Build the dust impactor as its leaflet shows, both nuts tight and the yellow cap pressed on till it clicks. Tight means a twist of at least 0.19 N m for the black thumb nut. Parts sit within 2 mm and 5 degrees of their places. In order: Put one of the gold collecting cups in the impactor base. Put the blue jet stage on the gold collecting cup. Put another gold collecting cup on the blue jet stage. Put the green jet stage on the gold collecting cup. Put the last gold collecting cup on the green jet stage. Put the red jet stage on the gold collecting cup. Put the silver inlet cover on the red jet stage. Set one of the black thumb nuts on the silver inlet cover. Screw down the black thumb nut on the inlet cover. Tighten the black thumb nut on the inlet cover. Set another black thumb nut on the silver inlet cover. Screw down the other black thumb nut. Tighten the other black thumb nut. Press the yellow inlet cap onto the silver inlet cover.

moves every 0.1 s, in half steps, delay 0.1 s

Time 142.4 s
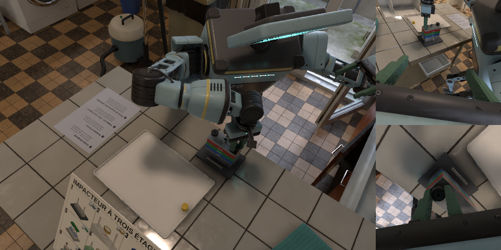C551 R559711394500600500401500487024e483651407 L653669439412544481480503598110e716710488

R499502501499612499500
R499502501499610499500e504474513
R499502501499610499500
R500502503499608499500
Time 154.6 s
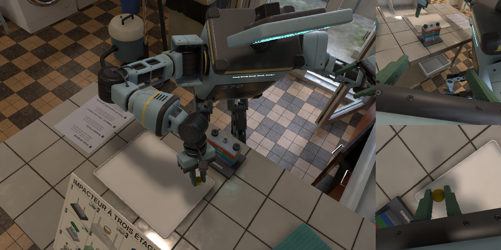C551 R528714366513594469408500461022e455663422 L652669439412544481480503598110e716710488

R550454570503534500500
R552456572500532500500
R550464570500530500500
R548476568501530499500
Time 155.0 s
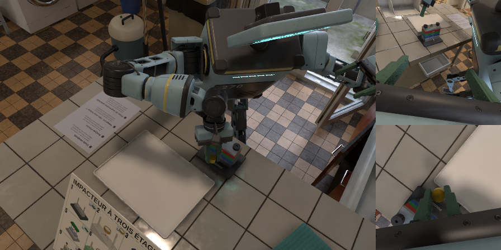C551 R539704381505594466401500484022e463654418 L652669439412544481480503598110e716710488

R537488556501526499500e541480479
R525496537500518500500e529492482
R513502520501510501500
hold
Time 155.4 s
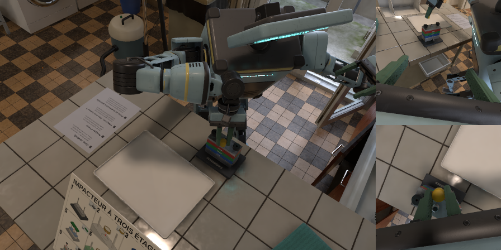C551 R546701392499594466400500501022e470650415 L653669439412544481480503598110e716710488

hold
hold
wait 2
R500500497
hold
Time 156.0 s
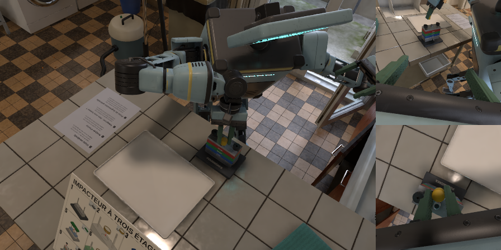C551 R546702392499594467400499502022e470650415 L652669439412544481480503598110e716710488

hold
hold
R506504516
R513510532
